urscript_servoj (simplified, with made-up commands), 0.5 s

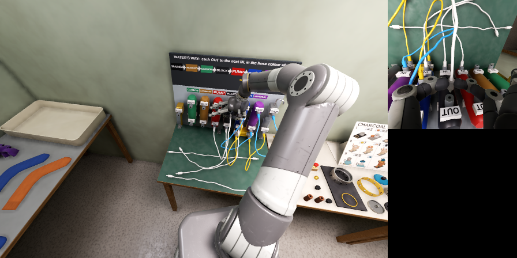R joints 44 40 34 91 -29 54 -96, 672 -170 1049, 19 13 -97, 28 94 18, 8, tips 0 -19 157, 30 126 156, 0 12 160, -30 126 156. Torso joints 844. Base. Head -8 48. Camera 19 145 1712, 66 -9 -74, -14 -99 0
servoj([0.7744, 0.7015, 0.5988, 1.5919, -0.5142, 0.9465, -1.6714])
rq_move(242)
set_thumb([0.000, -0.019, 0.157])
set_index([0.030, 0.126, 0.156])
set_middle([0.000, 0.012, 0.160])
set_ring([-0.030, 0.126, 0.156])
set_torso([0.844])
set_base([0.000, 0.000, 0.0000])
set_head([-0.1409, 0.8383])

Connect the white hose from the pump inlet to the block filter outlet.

servoj([0.7702, 0.7048, 0.5955, 1.5860, -0.5185, 0.9440, -1.6695])
rq_move(255)
set_thumb([0.000, -0.010, 0.152])
set_index([0.030, 0.126, 0.155])
set_middle([0.000, -0.001, 0.152])
set_ring([-0.030, 0.125, 0.157])
